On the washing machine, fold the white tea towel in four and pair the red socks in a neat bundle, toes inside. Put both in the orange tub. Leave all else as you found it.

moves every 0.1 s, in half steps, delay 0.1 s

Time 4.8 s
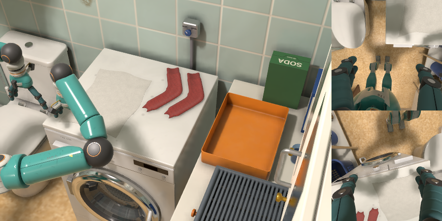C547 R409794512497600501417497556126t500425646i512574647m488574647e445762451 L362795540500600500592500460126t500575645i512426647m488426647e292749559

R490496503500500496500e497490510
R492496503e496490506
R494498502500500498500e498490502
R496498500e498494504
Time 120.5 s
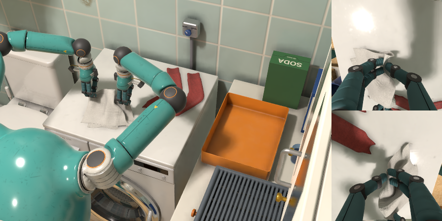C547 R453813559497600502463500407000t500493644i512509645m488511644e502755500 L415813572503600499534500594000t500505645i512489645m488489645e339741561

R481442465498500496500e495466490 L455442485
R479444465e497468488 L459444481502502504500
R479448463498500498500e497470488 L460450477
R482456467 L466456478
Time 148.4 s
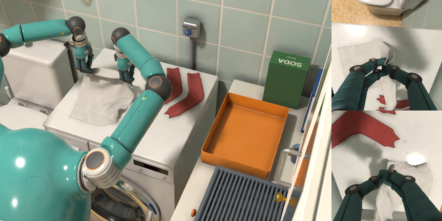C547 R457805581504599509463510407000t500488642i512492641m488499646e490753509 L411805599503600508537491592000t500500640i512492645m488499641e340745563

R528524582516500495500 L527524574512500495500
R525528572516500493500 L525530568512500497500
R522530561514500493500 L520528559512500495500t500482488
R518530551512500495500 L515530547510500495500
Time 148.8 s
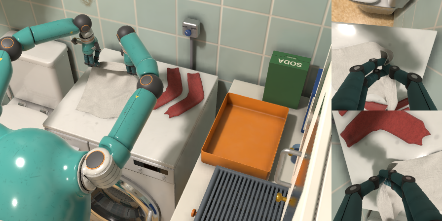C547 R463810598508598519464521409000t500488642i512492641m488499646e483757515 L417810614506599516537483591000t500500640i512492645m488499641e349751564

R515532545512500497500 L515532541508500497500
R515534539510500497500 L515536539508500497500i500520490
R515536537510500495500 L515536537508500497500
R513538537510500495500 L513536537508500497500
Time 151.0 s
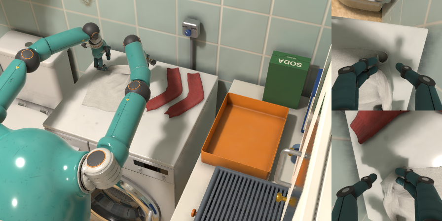C547 R469826616513593533466536413043t500468645i512528647m488529647e471771522 L423826632511596527535471589042t500530646i512470646m488471647e363766564

R500498500 L500496500
R500482498 L500480498
R498464494 L498464494
R495456490 L497454486
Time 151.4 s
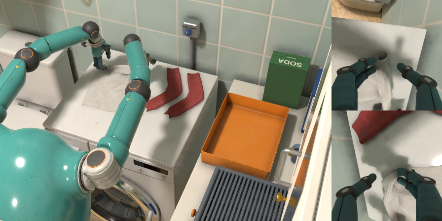C547 R469823616513593533466536413045t500468645i512530647m488531647e471770522 L423823632511596527535471589045t500532646i512469646m488469647e363765564

R495460484498500500500 L494454478
R492472476490492503500 L490470467492494503500
R490488471480486505500 L487490453482486505500
R489504465472484508500 L483508437476482506500
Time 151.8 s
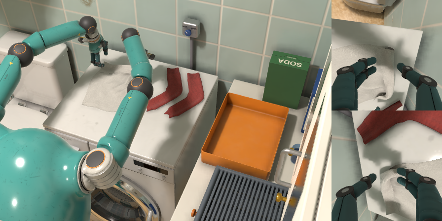C547 R468816611510596527470529409045t500468645i512530647m488531647e473765521 L420816624508597522531477592045t500531646i512469646m488469647e358758564

R485512461471482508500 L481514425476480506500
R485516457471480508500 L477516423476480508500
R485516459472482508500 L479516427476482508500e478490500
R490514469478486506500 L484512445482486505500
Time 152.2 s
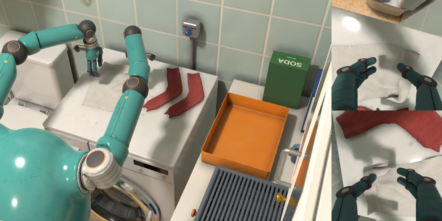C547 R465818603503599510480510402045t500468645i512530647m488531647e469766522 L416819610502600508520492598045t500531646i512469646m488469647e353756565

R492510478484490503500 L489508463488490503500
R495506486 L495506480
hold
R502500500500500500500 L500500500498500500500
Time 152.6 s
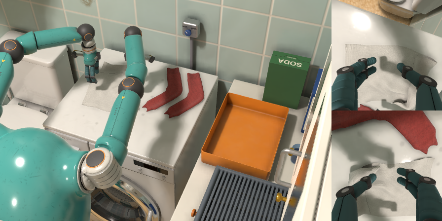C547 R463820598500600501486501401045t500468645i512530647m488531647e465768524 L414820603500600501514499599045t500531646i512469646m488469647e350755565

L500500500
hold
B501500500
B510500499
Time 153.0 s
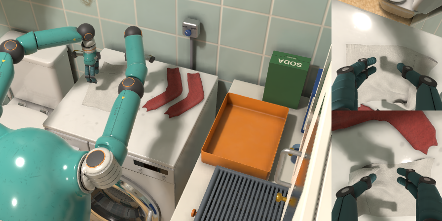C547 R463820598500600500486500401045t500468645i512530647m488531647e465768524 L414820603500600500514500599045t500531646i512469646m488469647e350755565

R500500500 B523500498
B532499497
B531499497
B518500499
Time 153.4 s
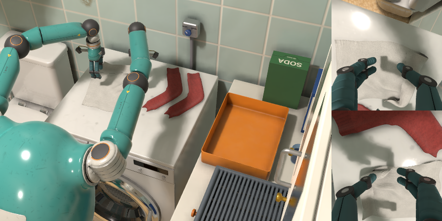C547 R469821609500600500485500401045t500468645i512530647m488531647e471768533 L420821614500600500514500599045t500531646i512469646m488469647e356755576

R498494494500500500500
hold
hold
hold
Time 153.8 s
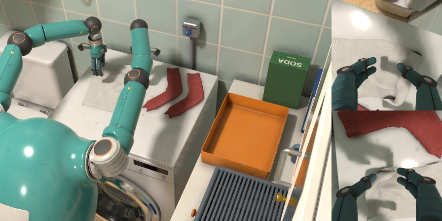C547 R468820609500600500486500401045t500468645i512530647m488531647e470768535 L420820614500600500514500599045t500531646i512469646m488469647e356755577

hold
hold
hold
hold
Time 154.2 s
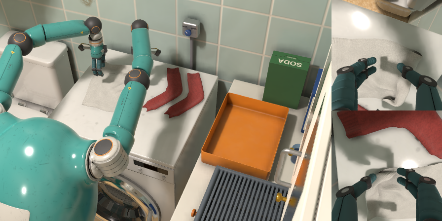C547 R469820609500600500485500401045t500468645i512530647m488531647e470768535 L420820614500600500514500599045t500531646i512469646m488469647e356755577

hold
R495502484 L497500486
R490502469 L492500471
R486500451 L489500455
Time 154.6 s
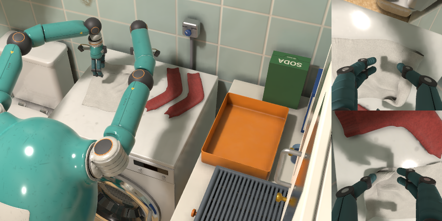C547 R468821607500600500486500401045t500468645i512530647m488531647e473767534 L420820612500600500514500599045t500531646i512469646m488469647e355755577

R479502437 L484502443
R477504427 L481504437
R475502424e564490463 L481504433
R475502424498498502500e555490462 L481502431
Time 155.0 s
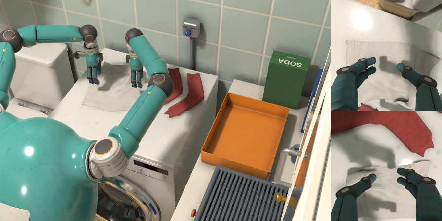C547 R464821594501600501485501401045t500468645i512530647m488531647e492766526 L417821600500600500514500599045t500531646i512469646m488469647e347752577

R474504422e548492465 L481502431
R477514433e536496471 L484516441
R485530453e523510484 L489534459
R492540472e514520493 L494546476
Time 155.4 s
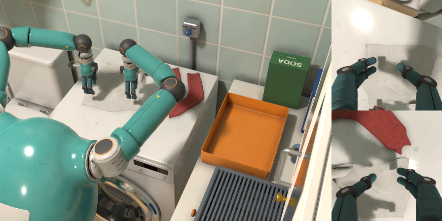C547 R459823579500600501486501401045t500468645i512530647m488531647e502764518 L413823586500600500514500599045t500531646i512469646m488469647e341749576

R497536490e506516498 L497540490
R500528498 L500530498500498500500
R498528500 L500528500
R498520500 L500520500500500500500
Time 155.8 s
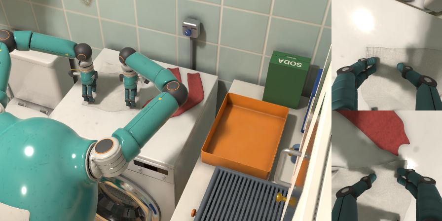C547 R459830576500600500486500401045t500468645i512530647m488531647e504767517 L412831584500600500513500599045t500531646i512469646m488469647e341752577

L500510500
hold
Li500500501
hold
R495508490500502500500 L496506494500502500500
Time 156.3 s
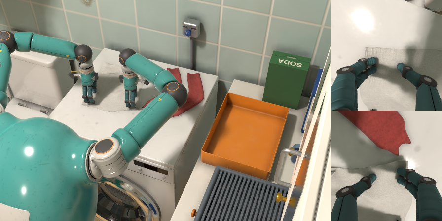C547 R458831576500600500486500401045t500468645i512530646m488530646e504769517 L413832584500600500514500599045t500532646i512470646m488470646e341753577

R486508473500504500500i500501500 L489506483500506500500
R479508457500508500500 L480506469500508500500i500498501
R474506448500510500500i500503501m500501501 L475506462500508500500
R474506444498510500500m500502501 L475506462500510500500m500499501
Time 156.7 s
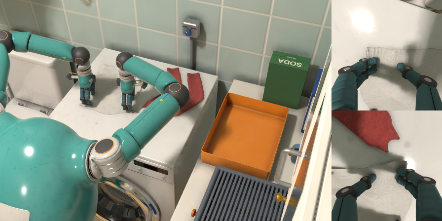C547 R455831570500600501482501402044t500468645i512529646m488529646e506768516 L410832580500600500518500598043t500532646i512472646m488470646e339752577

R474506444498510500500 L475506462500510502500i500496501e484488495
R472506444498510500500i500503501m500503501 L475506460500510502500t500500499i500495501m500498501
R472506442500510500500i500504501e507494491 L475506458500510500500
R472506444500510500500m500503501e507490491 L475506460500510500500i500495502
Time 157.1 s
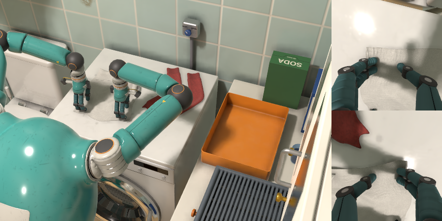C547 R449831558500600500475500403044t500468645i512529646m488529646e508767513 L405832571500600500525500597043t500532645i512471646m488472646e335750576

R472506444498510500500m500504501 L475506462500512500500m500496501
R474506442498510500500i500504501 L475506462500512500500t500500501i500495502
R474506444500510500500t500501500 L475508460500510502500m500496501
R474506448500508500500m500504501 L475508462500508502500i500494501
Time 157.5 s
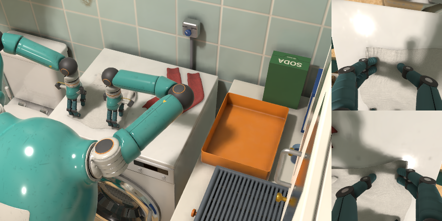C547 R444831547500600500468500405045t500468645i512530646m488530646e509766512 L401832563500600500532500595044t500532645i512471647m488470647e331749575

R479506453498508500500i500504501 L478508468500508500500
R486506467498506500500 L484508479500506500500i500494501
R493506484 L491508489
Lm500496500
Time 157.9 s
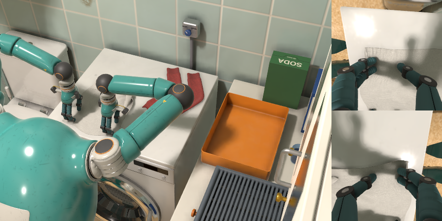C547 R440831539500600500463500407045t500469645i512531647m488531647e509765512 L397832557500600499537500593045t500532646i512469647m488470647e329749575

Li500495501
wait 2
Rt500500501 Lt500500499
L500496502t500509499i500486501m500488500
Ri500502501 L504478506t500521499i500475500m500478500
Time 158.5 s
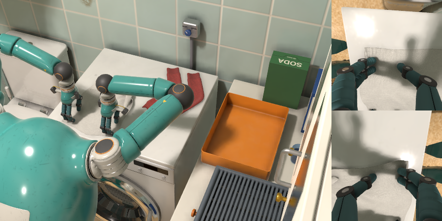C547 R440831539500600500463500407045t500469646i512531647m488531647e509765512 L397832557500600500537500593046t500531646i512469646m488468646e329749575

L517464511502504500500t500525500i500468497m500475499e506478494
L527462514502508500500t500519500i500483498m500483499e518478495
Rm500501501 L531476514500524500500i500495499m500492499e522490500
Rt500500499i500501500 L525490512500544500500i500502501m500498500
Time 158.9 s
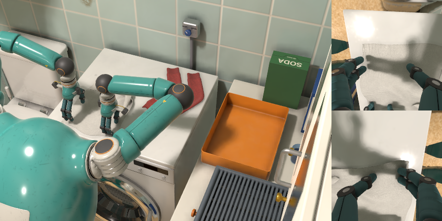C547 R440831539500600500463500407046t500469646i512531647m488532647e509765512 L400826559500600500540500592097t500556645i512440646m488444646e331746574

L525498510500558500500
Rm500501500 L533500510500562500500
Ri500501500m500501500 L539500511500562500500i500501500
Rm500501500 L541500513500562500500
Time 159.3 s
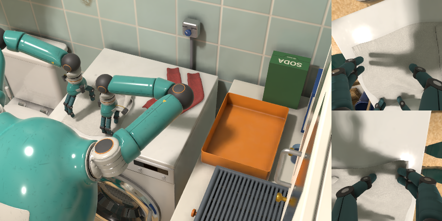C547 R439831538500600500463499407045t500469645i512531647m488531647e509765512 L406825561500600500571500570101t500559645i512441647m488442646e336747575

L541500513500564500500e538506503
Rt500499500 L541500513500564500500
L541500513500564498500
Ri500500501m500500501 L539500513500564498500
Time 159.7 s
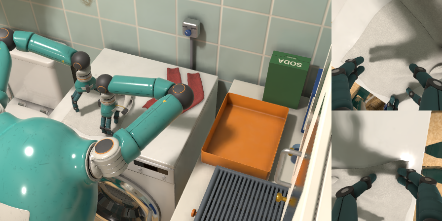C547 R440831538499600499463499407046t500468645i512531647m488531647e509766512 L415825564499600500595501530100t500559645i512442647m488442646e344749576

L539502513502562500500
L541500513502562500500
Rt500500501 L535500512500554500500
L527500510500542500500
